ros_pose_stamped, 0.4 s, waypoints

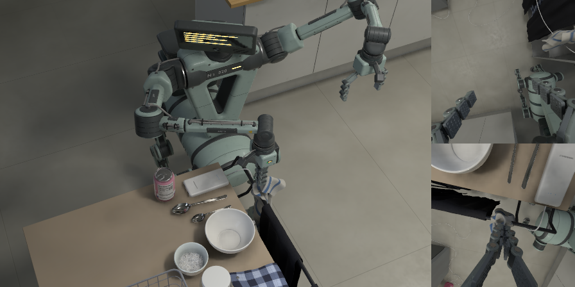R 551 -67 910, 3 1 -100, -100 0 -3, 2. L 470 318 1070, 0 0 -100, 0 -100 0, 116. Camera 1522 -692 2458, -58 28 -77, 41 91 2
right_pose: {position: {x: 0.5509, y: -0.0665, z: 0.9099}, orientation: {x: -0.707, y: 0.707, z: -0.005, w: 0.016}}
right_gripper: {position: 0.0021}
left_pose: {position: {x: 0.4696, y: 0.3183, z: 1.0705}, orientation: {x: 1.000, y: 0.001, z: 0.001, w: 0.001}}
left_gripper: {position: 0.1160}

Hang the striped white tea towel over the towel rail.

right_pose: {position: {x: 0.5509, y: -0.1028, z: 0.8768}, orientation: {x: -0.707, y: 0.707, z: -0.003, w: 0.005}}
right_gripper: {position: 0.0000}
left_pose: {position: {x: 0.4695, y: 0.3187, z: 1.0705}, orientation: {x: 1.000, y: 0.001, z: 0.001, w: 0.000}}
